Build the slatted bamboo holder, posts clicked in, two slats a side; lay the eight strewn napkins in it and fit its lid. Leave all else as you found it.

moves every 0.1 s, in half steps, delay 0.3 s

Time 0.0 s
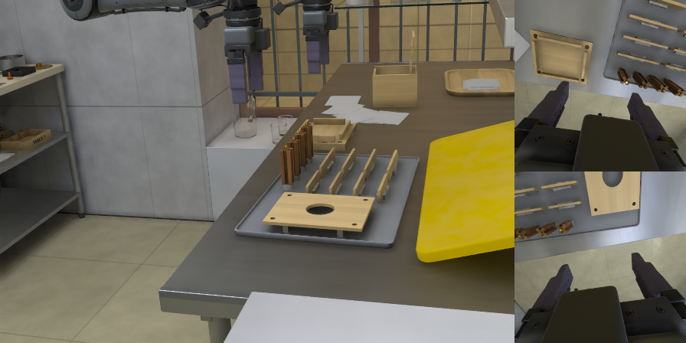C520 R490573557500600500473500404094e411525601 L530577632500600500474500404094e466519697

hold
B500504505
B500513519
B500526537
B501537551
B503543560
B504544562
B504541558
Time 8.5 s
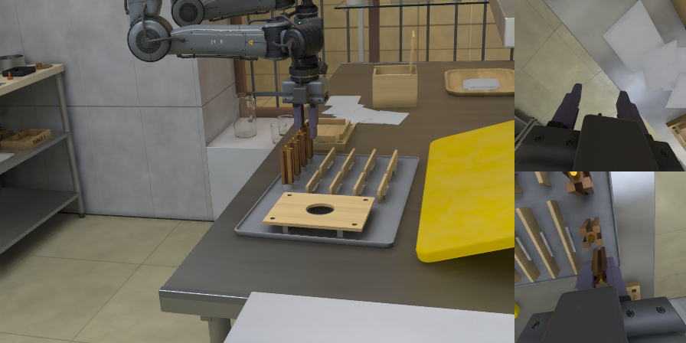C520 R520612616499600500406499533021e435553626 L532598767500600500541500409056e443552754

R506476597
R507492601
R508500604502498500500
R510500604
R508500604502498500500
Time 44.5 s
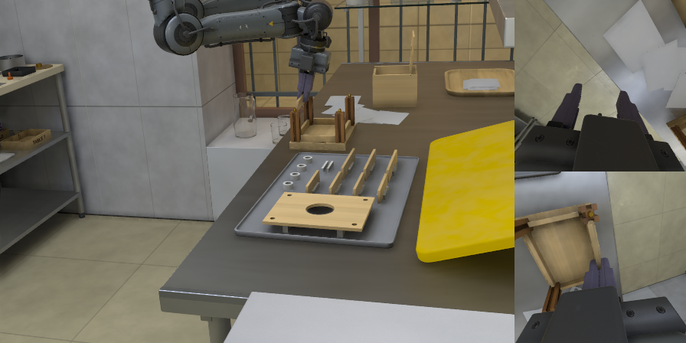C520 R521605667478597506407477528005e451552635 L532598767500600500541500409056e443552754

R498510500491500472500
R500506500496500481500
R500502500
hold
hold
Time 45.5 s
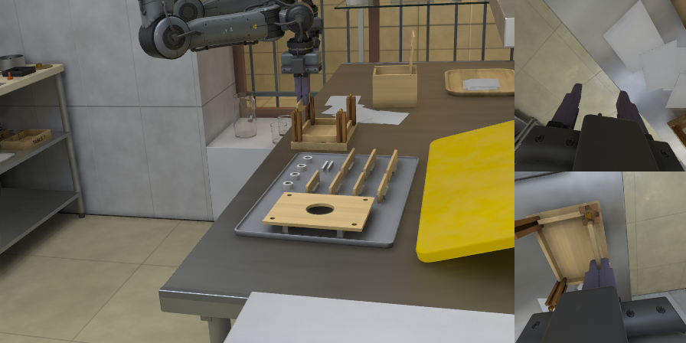C520 R521610667499600500404499528005e442553631 L533598767500600500541500409056e443552754

R498522500500500500521
R498512500
hold
hold
hold
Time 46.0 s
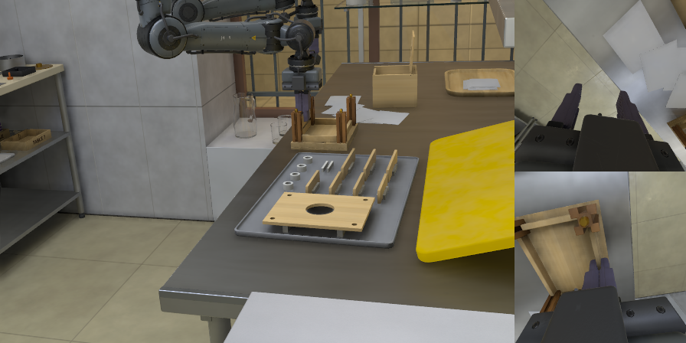C520 R521618667499600501404499528005e440553636 L533598767500600500541500409056e443552754

hold
R500494500
R502466500
R505436495
R509424477
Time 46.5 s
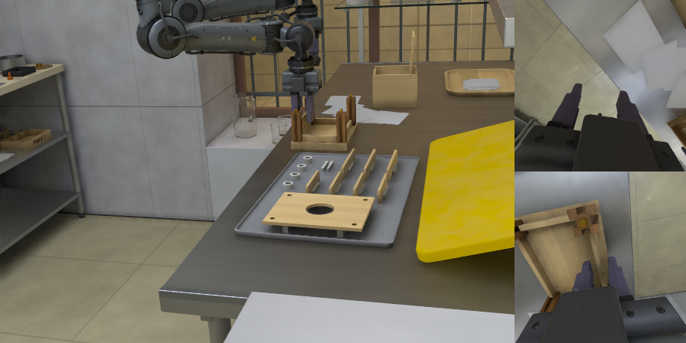C520 R521618667499600501404499529026e440553635 L532598767500600500541500409056e443552754

R513430456
R522458429500502500500
R528486408
R530500400
R531502396
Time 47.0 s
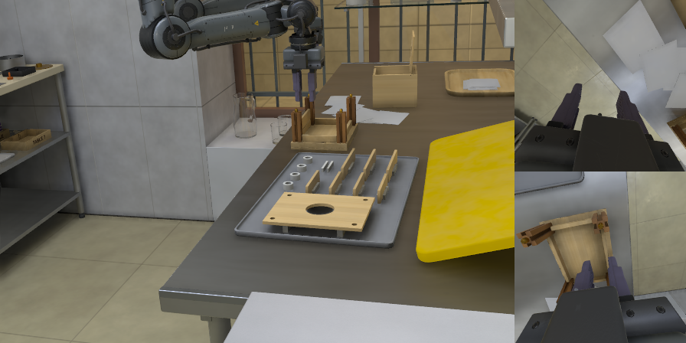C520 R524602657500600500404500529026e444552625 L533598767500600500541500409056e443552754

R532500396498502500500
R532500396
R532500396
R530502398
R530512400500502500500
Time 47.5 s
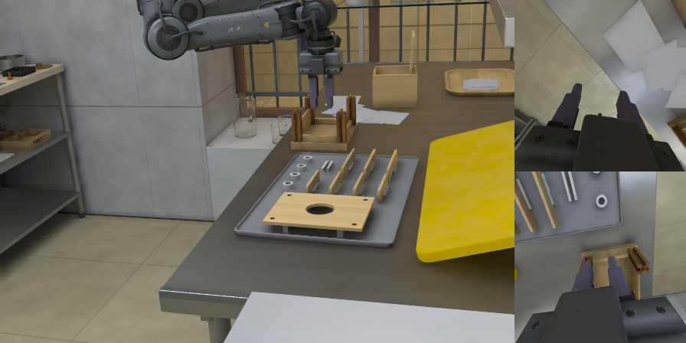C520 R533602629500600500405500530026e446552624 L533598767500600500541500409056e443552754

R529526406
R523550425498502500500
R516568448
R507566473
R504550489
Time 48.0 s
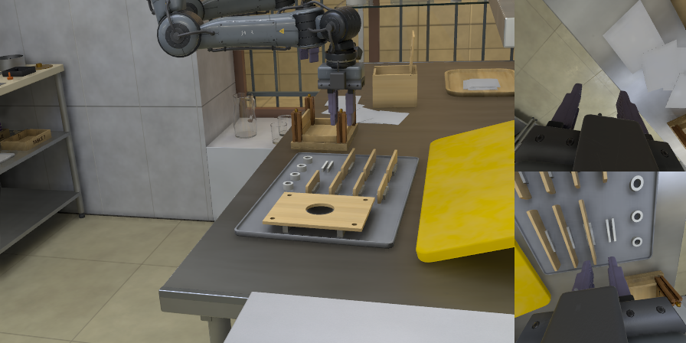C520 R541608603499600501405499531026e455551625 L533598767500600500541500409056e443552754

R502526498
hold
R500500500
hold
R500502500
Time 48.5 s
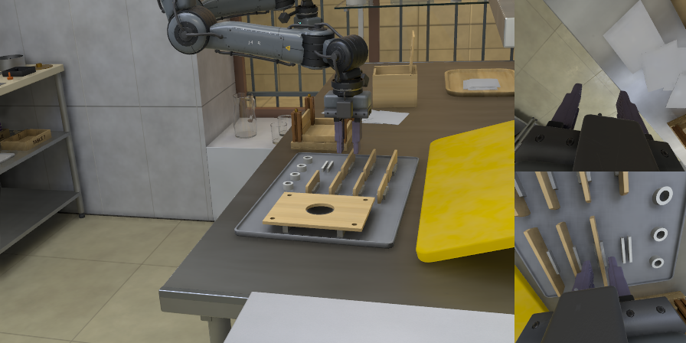C520 R542619600500600500405500532026e459550628 L533598767500600500541500409056e443552754

R500514500
R498528498
R496534497
R498528500
R500516500
hold
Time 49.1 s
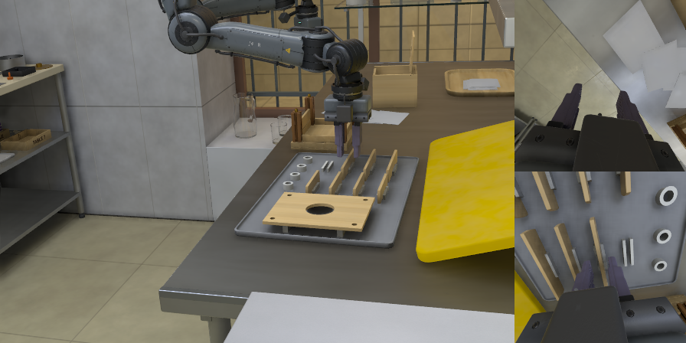C520 R542623599500600500405500532026e460549629 L533598767500600500541500409056e443552754

hold
R500500500500500500474
hold
hold
hold
hold
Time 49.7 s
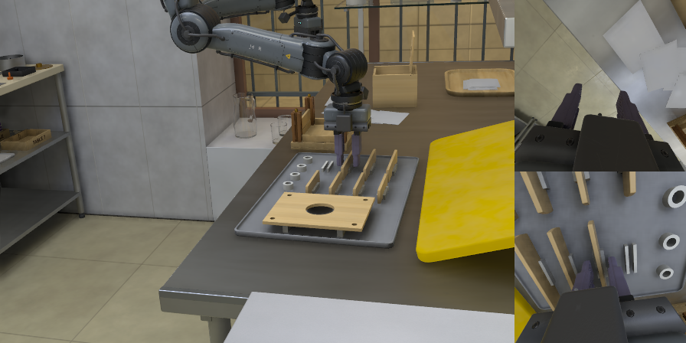C520 R541626599500600500405500532026e461549630 L533598767500600500541500409056e443552754

hold
hold
hold
R500494502
R496472509
R494450521502500502500
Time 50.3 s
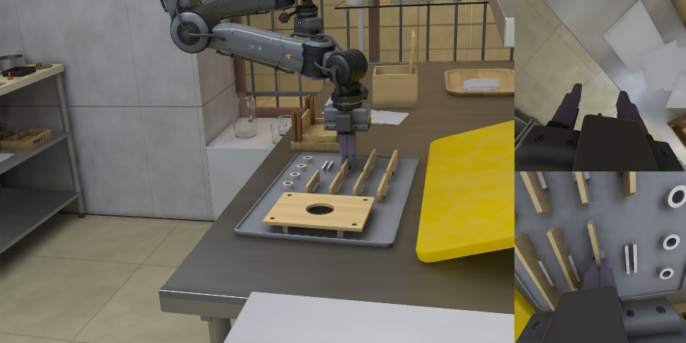C520 R542626599500600500405500532005e461549630 L533598767500600500541500409056e443552754

R486440542503500507500
R482434562503500507500
R478434571502498509500
R478434573502498509500
R480432571502498509500
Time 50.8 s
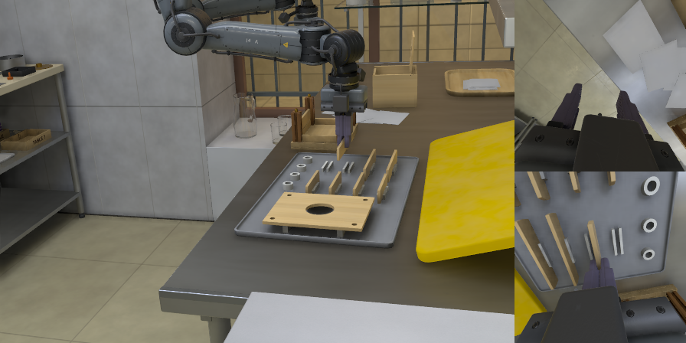C520 R539613608497600501405497532005e455551627 L533598767500600500541500409056e443552754

R478436573504498509500e493500482
R476448579504500509500e497500493
R475460587504500509500e502500500
R474478591502498509500
R474494593503498507500
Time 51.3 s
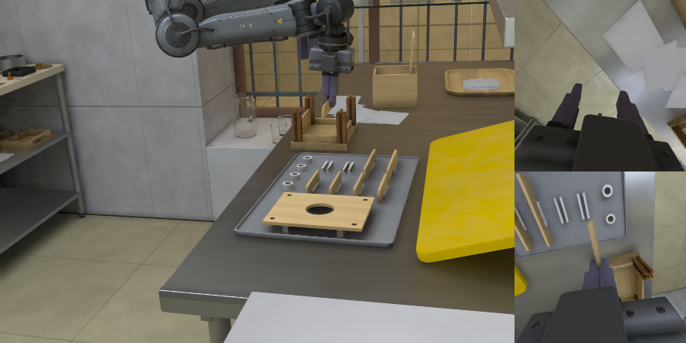C520 R533596629490599503405489530005e451551621 L533598767500600500541500409056e443552754

R473510595503500507500
R474522593502500509500
R475528585503498507500
R480530573503498505500
R483526554503500505500
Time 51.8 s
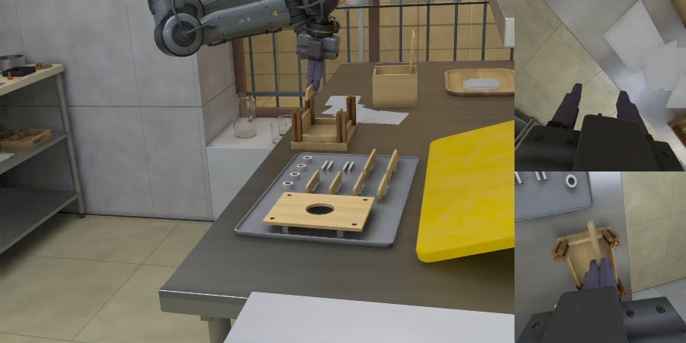C520 R525595654482598505406481529005e452551626 L532598767500600501541500409056e443552754

R490516533
R495508513
R499502504
hold
hold
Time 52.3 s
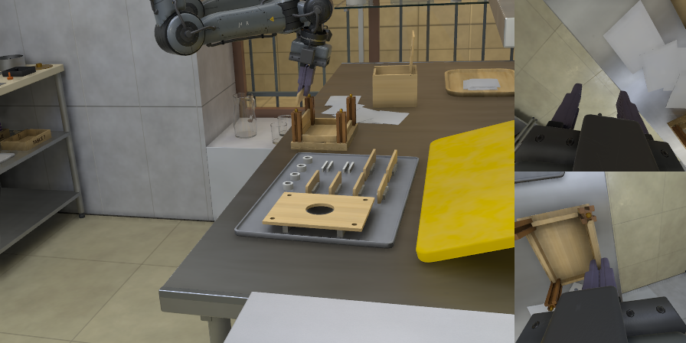C520 R521601667479598506407478528005e451552633 L533598767500600500541500409056e443552754

R500510500
R500520500
R500520500
R500512500
R502504500
R504502499
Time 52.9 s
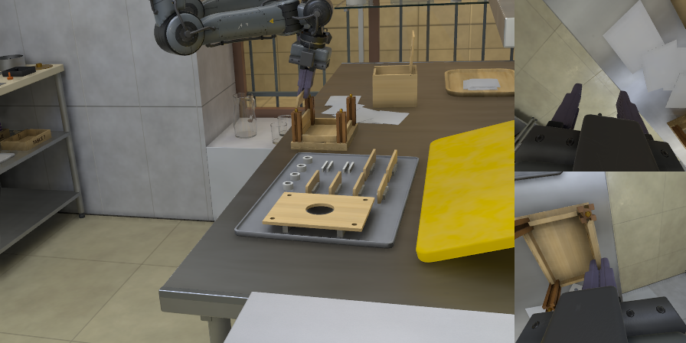C520 R521603667479598506407478528005e451552634 L532598767500600500541500409056e443552754

R504502499
R504500499500498500500
R504500499
R507500497498500498500
R504502499498500489500
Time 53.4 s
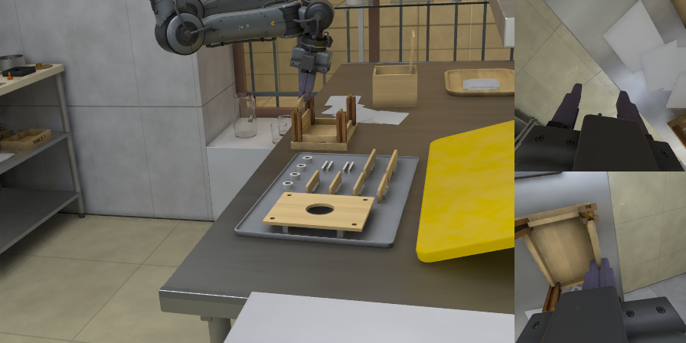C520 R522604667479597506407478528005e451552635 L532598767500600500541500409056e443552754

R502506500494500480500
R498510500491500474500
R498510500492500470500
R500506500496500481500
R500502500499500494500
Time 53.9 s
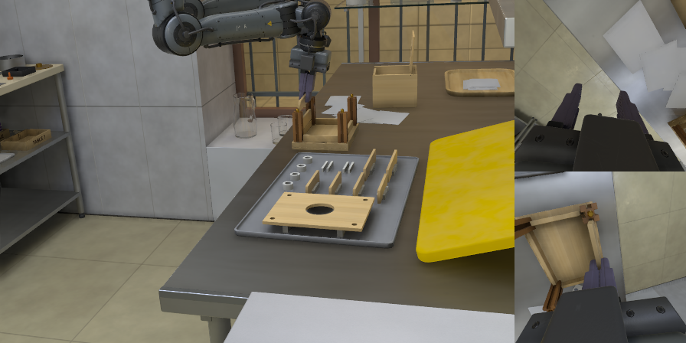C520 R522605667488599503405488528005e447552631 L532598767500600500541500409056e443552754

hold
hold
R500510500
R500522500
R500524500
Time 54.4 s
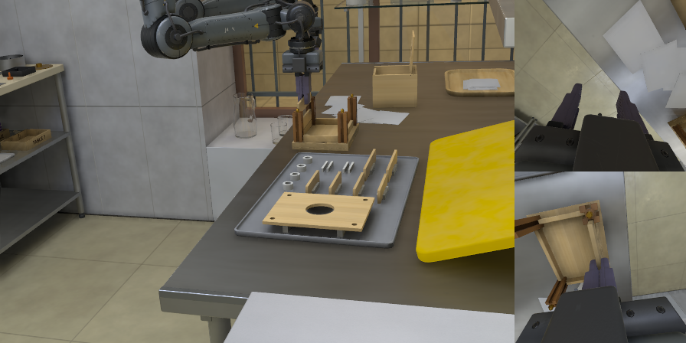C520 R522606667500600500404500528005e444553628 L533598767500600500541500409056e443552754

R500518500500500500521
R500510500
hold
hold
hold
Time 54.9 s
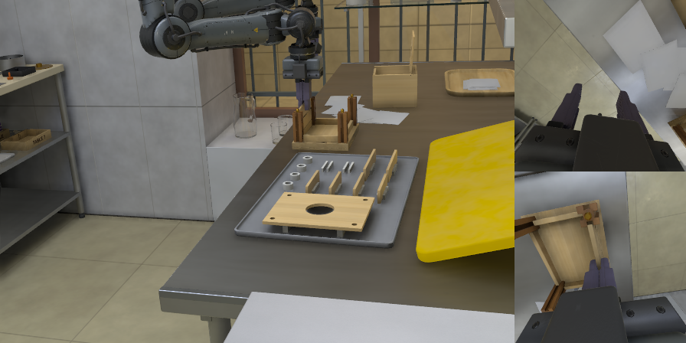C520 R522611667499600500404499528005e443553631 L532598767500600500541500409056e443552754

hold
R500494500
R500466498
R504440491
R519454455
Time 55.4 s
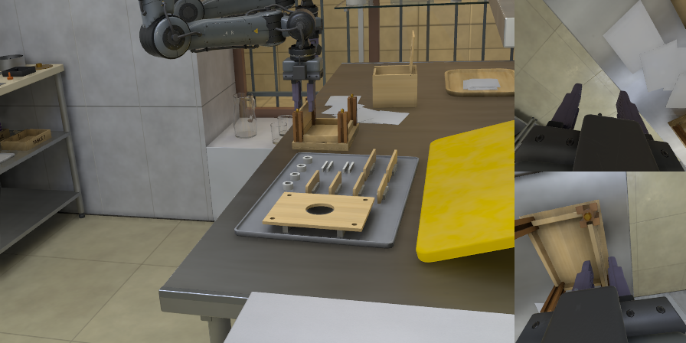C520 R522611667499600500404499528026e443553631 L533598767500600500541500409056e443552754

R536480419
R541496404
R542500400500502500500
R542500400
R544500401
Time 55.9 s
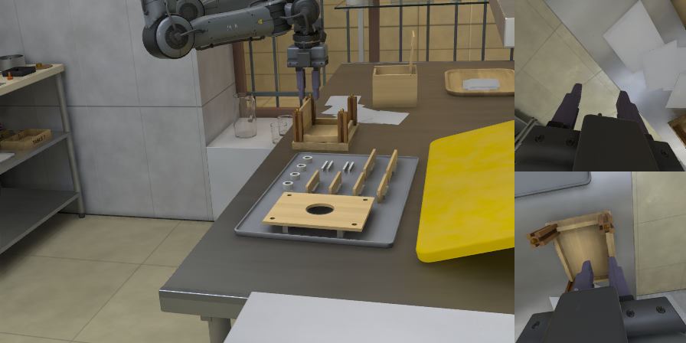C520 R527602655499600500404499528026e446552625 L532598767500600500541500409056e443552754

R544500401
R544500401498502500500
R542500398
R544502399
R544510401500502500500
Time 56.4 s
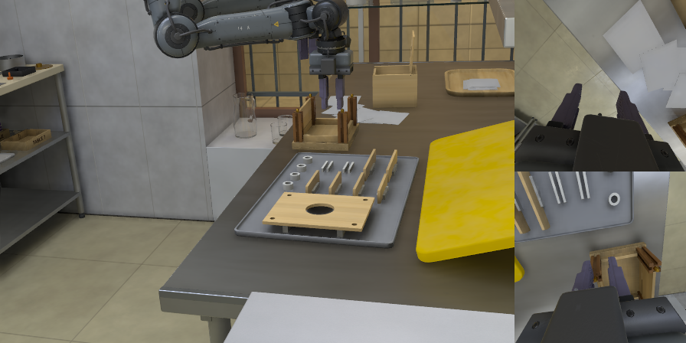C520 R539602627499600501404499529026e453551625 L533598767500600500541500409056e443552754

R540522408
R531548427
R523568447498502500500
R511566474
R504550491
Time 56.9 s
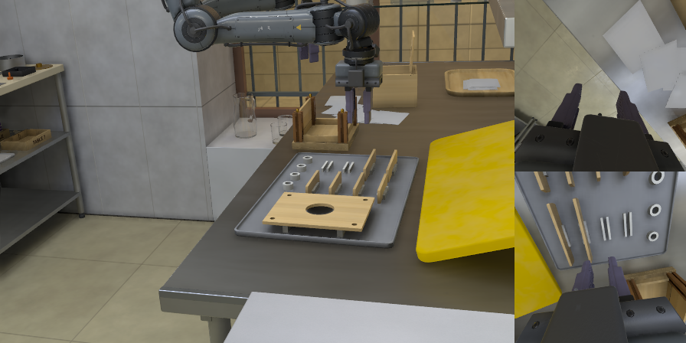C520 R551606601499600501405499531026e467547624 L533598767500600500541500409056e443552754

R500528498
R500508500
hold
hold
R500516500
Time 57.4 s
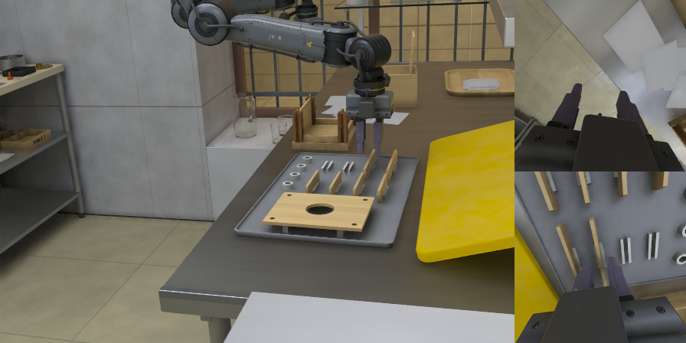C520 R553619596499600500405499532026e472545625 L532598767500600500541500409056e443552754

R500532500
R500534500500500498500
R498528500
R500516502
hold
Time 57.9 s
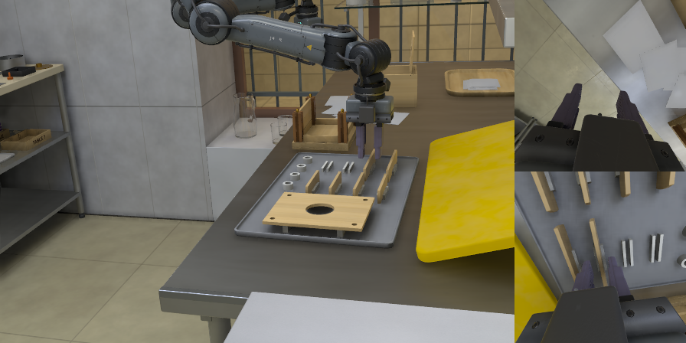C520 R553623596499600500405499532026e473545626 L533598767500600500541500409056e443552754

hold
R500498500500500500474
R498500500
hold
hold
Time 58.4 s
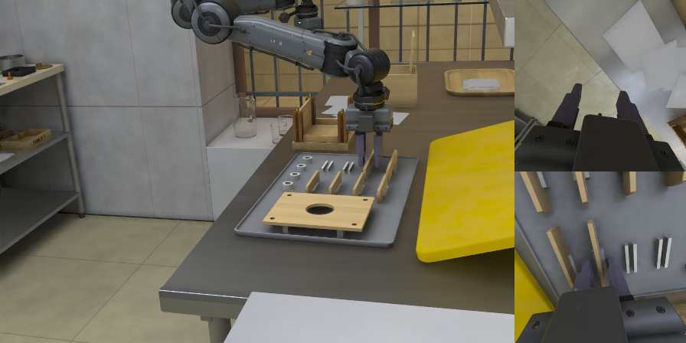C520 R553626596500600500405500532026e473544626 L533598767500600500541500409056e443552754

hold
hold
R500496502
R500474510500500502500
R500452522
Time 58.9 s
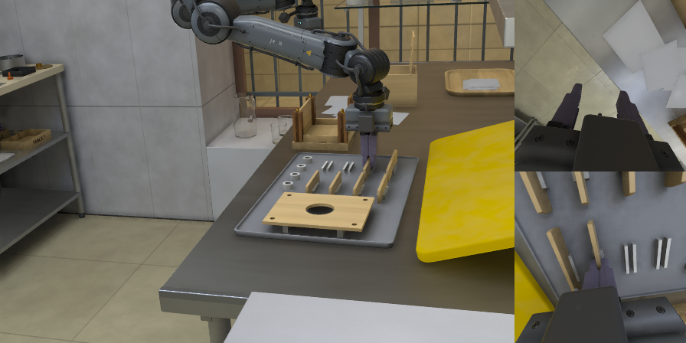C520 R553626596500600500405500532005e473544626 L533598767500600500541500409056e443552754

R495442546501500504500
R495440568502498509500
R497438577504498511500
R497438577504498509500
R494446580504498509500
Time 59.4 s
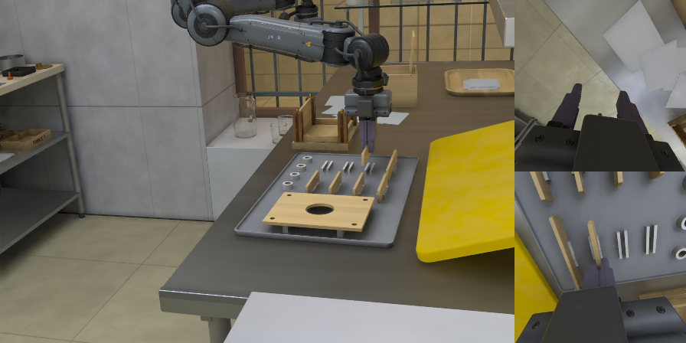C520 R552615603498600500405498531005e469546627 L532598767500600500541500409056e443552754

R493456586504498511500
R496466593502500511500
R496476595502500509500
R495488599504498509500
R495496599504498509500
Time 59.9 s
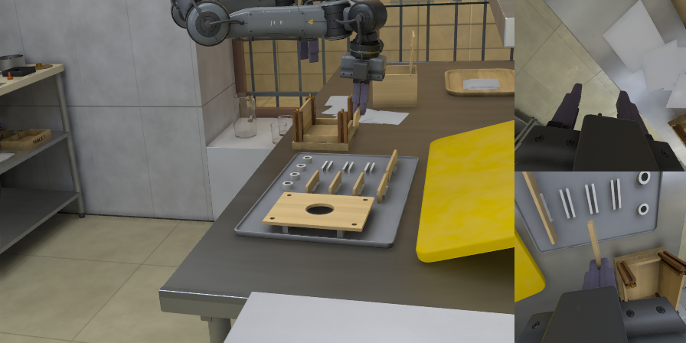C520 R551601626489599503405488529005e470546627 L532598767500600500541500409056e443552754

R496502591503498507500
R494508580503498507500
R495512558503500507500
R499510536
R501506516
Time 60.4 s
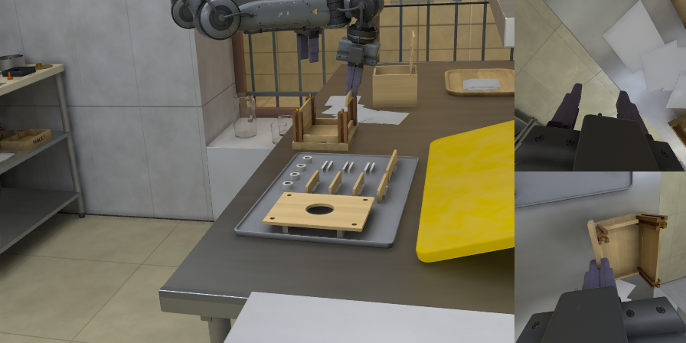C520 R549599652481598505406480528005e474544637 L533598767500600501541500409056e443552754

hold
R500500500
hold
R500502500
R500512500
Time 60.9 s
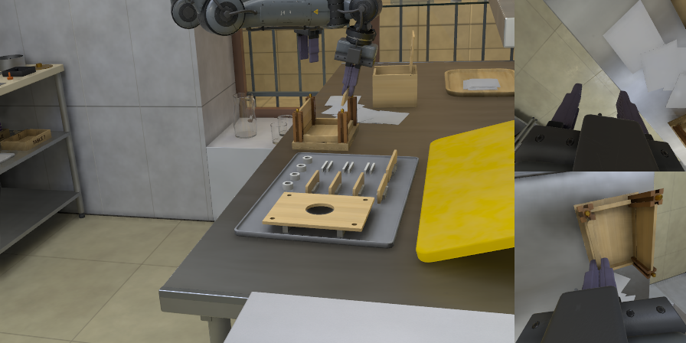C520 R549601659479598506406478528005e475543640 L533598767500600500541500409056e443552754

R500520500
R498518500
R500510500
R502506498
hold
R504504499
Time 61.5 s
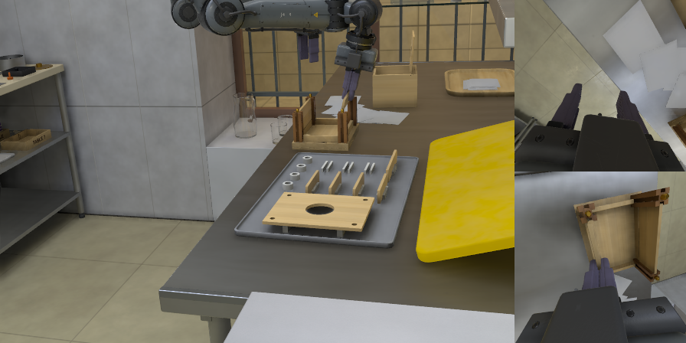C520 R549604659479598506406478528005e475543641 L533598767500600500541500409056e443552754

R504502499
R505502497
R507502497498500498500
R504504499496500489500
R502506500494500478500
